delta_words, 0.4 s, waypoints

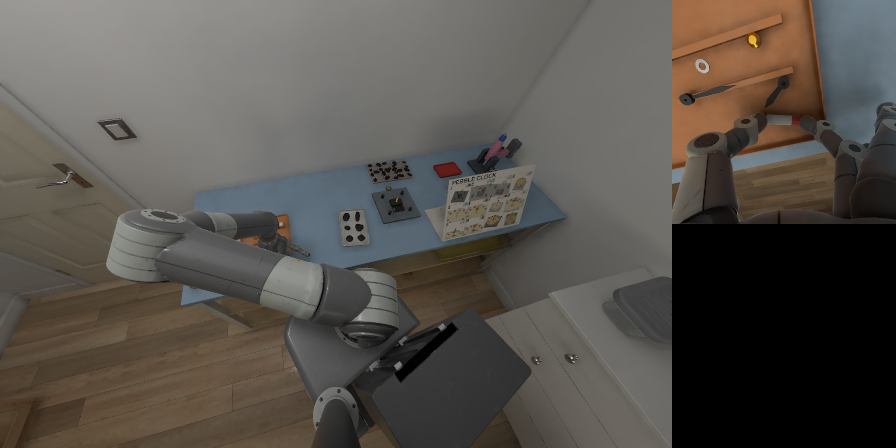R -248 908 415, 0 100 0, 100 0 -10, 43, tips 0 -35 176, 30 119 162, 0 31 178, -30 119 162. Base. Head -34 57. Camera 939, 0 83 55, 100 0 0

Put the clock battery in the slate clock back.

R up 2 close 15t500506498i500487509m500490498r500487509 E501500
